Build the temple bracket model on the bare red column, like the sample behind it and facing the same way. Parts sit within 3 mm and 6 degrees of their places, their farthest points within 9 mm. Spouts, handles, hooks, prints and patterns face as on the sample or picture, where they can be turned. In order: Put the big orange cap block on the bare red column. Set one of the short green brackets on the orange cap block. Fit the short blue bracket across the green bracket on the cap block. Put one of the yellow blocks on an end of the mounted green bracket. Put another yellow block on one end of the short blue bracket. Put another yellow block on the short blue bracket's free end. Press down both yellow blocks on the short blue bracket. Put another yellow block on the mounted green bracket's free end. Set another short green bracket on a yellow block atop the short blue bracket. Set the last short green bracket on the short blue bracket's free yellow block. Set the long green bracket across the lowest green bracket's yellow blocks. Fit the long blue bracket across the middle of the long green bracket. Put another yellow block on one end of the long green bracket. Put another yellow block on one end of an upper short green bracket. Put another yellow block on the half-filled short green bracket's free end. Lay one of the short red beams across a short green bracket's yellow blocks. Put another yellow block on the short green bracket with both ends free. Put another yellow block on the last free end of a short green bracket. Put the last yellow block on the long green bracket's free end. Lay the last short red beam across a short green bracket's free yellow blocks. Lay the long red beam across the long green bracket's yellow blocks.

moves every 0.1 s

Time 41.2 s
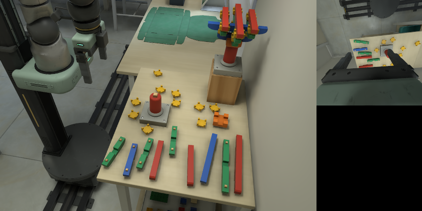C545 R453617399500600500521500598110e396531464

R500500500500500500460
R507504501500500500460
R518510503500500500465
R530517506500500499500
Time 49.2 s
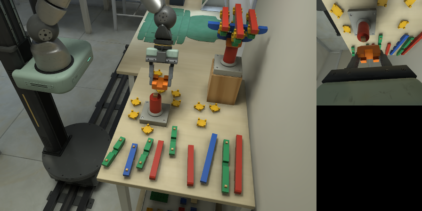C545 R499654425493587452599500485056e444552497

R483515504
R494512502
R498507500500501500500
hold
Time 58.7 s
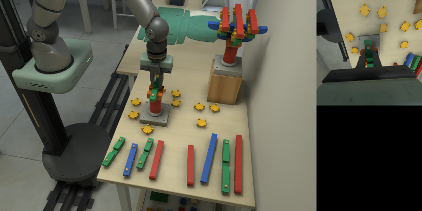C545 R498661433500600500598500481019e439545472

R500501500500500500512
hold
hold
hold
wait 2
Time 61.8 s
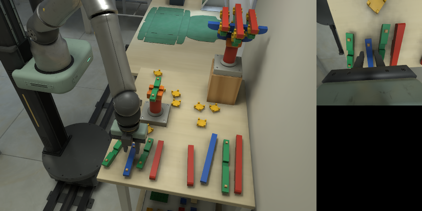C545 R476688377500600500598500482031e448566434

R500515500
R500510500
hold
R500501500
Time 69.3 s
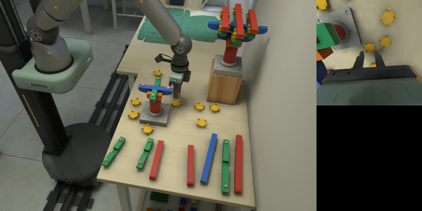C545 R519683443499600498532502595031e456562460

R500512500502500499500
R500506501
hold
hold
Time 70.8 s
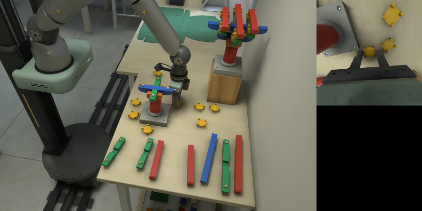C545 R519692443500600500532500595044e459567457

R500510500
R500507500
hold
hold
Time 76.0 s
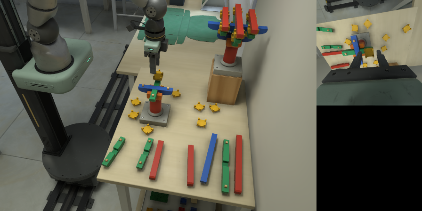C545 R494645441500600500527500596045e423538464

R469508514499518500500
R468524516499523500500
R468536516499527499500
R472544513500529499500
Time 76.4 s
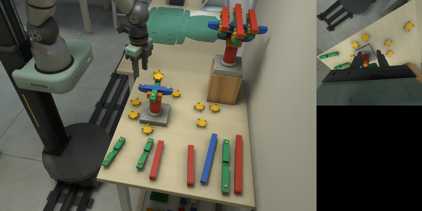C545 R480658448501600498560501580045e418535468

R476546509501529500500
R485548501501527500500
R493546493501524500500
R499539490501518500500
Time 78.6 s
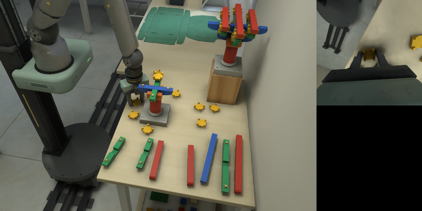C545 R475696445500600500590500544045e446553459

R500500500500500500463
hold
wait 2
R499486502500501500500
R497472505500502500500
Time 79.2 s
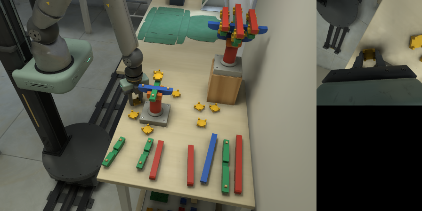C545 R475695445500600500590500544034e444551460

R492462513500508500500
R490456519500514500500
R494452516500517500500
R501451507500518501500
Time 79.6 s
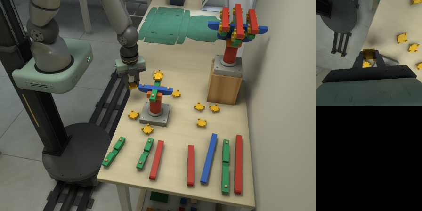C545 R472674452501600500596499526034e427539470

R510451496500519501500
R515453487500519500500
R518457478500519500500
R519463471500518500500
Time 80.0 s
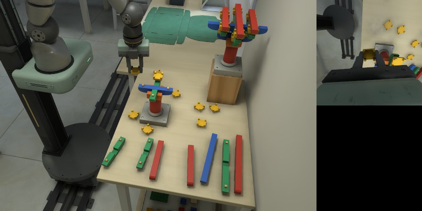C545 R478653447500600500600500497034e415534473

R517472466500514500500
R514482464500510500500
R510498471500505500500
R507511480
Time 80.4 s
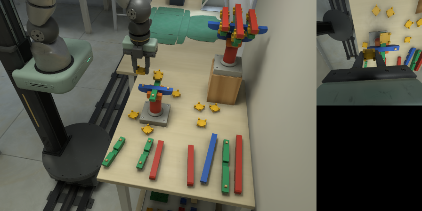C545 R484645432500600500598500481034e419536470

R504515490
R501513497
R499507500
hold
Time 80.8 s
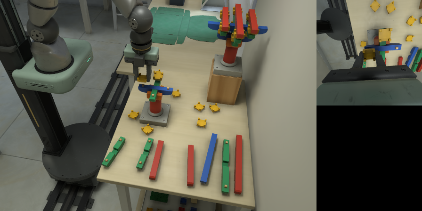C545 R485650430500600500598500481034e424538468

hold
hold
R500508500
R500515500
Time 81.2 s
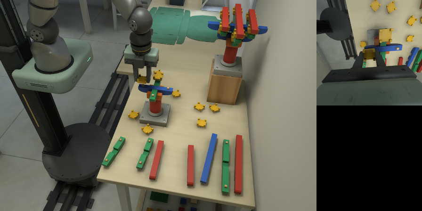C545 R485652430500600500598500481034e424538468

R500513500
R500507500
R500503500
hold
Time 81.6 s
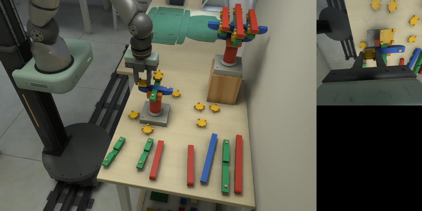C545 R485656429500600500598500481034e427539468

hold
R500500500500500500511
hold
hold
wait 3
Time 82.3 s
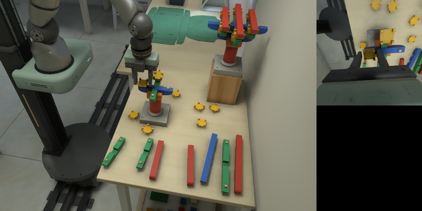C545 R485656429500600500598500481045e427539468

R500487500
R502475500
R511473499501502499500
R523479497503504498500
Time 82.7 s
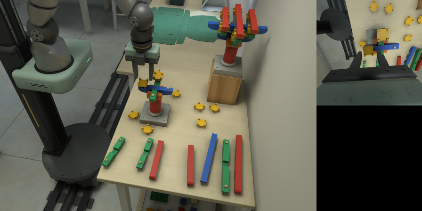C545 R487647429501600501598499480045e423537469

R538489496505507497500
R549499497507511496500
R553511500508513496500
R550520502508513495500
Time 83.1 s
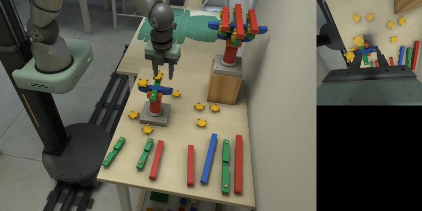C545 R507646428507599510594497465045e436544465

R547528504508512495500
R544532504508513496500
R541537506508513496500
R537541508508513495500
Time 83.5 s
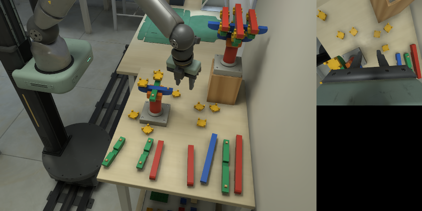C545 R526660431515597520585498447045e451557459

R532543509508512495500
R528544509507512496500
R522540508505509497500
R516533508503505498500
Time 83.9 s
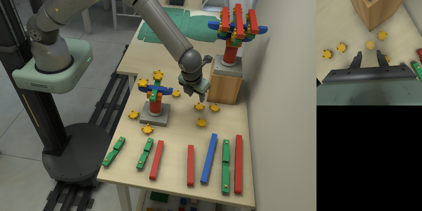C545 R539679435524593527575500434045e461570455

R509523506502503499500
R504515504
hold
R501502500
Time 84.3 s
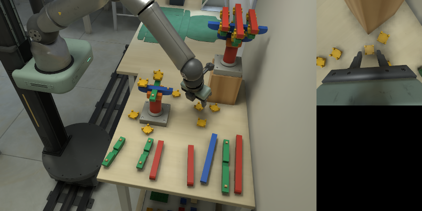C545 R542686436525593528573501432045e464575454

hold
R500500500
R500501501
R502508503
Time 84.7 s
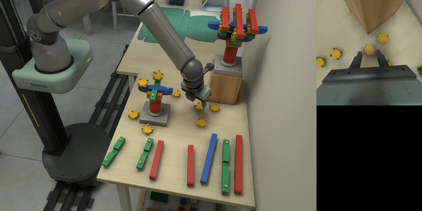C545 R542686437525593528573500432045e464575454

R504516505
R505518505
R504515504
R503511503
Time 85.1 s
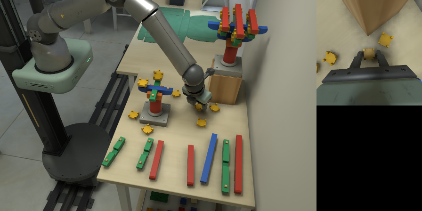C545 R544694439525593528573500432045e467580454

R502506502
R501503501
hold
hold
hold
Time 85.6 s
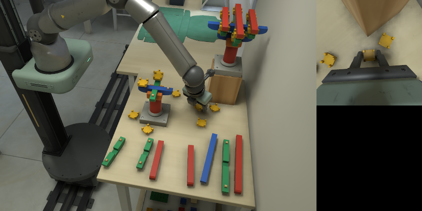C545 R544695439525593528573500432045e468581454

R500500500500500500460
R500500500500500500460
R500500500500500500467
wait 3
R497487498
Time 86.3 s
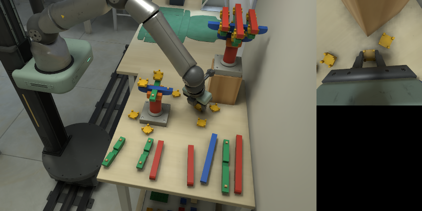C545 R544695439525593528573500432034e468581454

R494473495499498500500
R488461493499494500500
R484457493499490500500
R479454491499487500500
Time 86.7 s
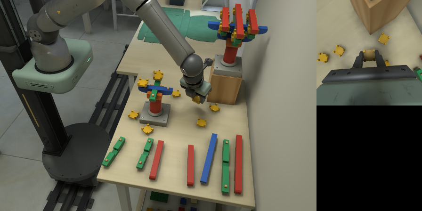C545 R539679436524593528579499439034e461571454

R477455491499486500500
R476455492500486500500
R475455493500485501500
R474455494500485501500
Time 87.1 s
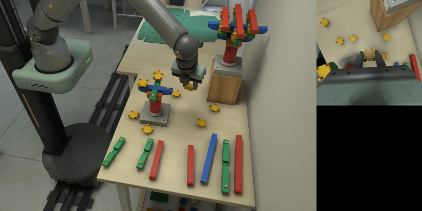C545 R530661433518593532589498455034e451559454

R472458494501486501500
R468468491501487501500
R467481490501488501500
R471497490501491501500
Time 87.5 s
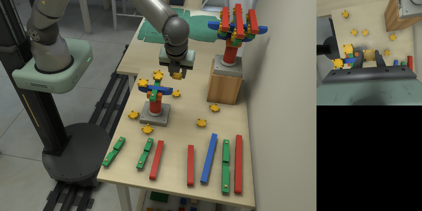C545 R515644429509593536597499476034e441551453

R477510491501495501500
R488514494
R496511498
R500507500
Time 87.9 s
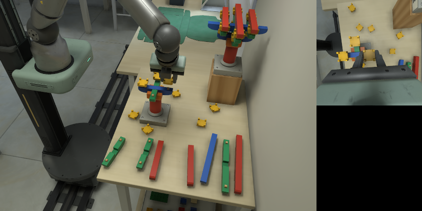C545 R509648426507593537598500481034e440550451

hold
hold
hold
R500508500
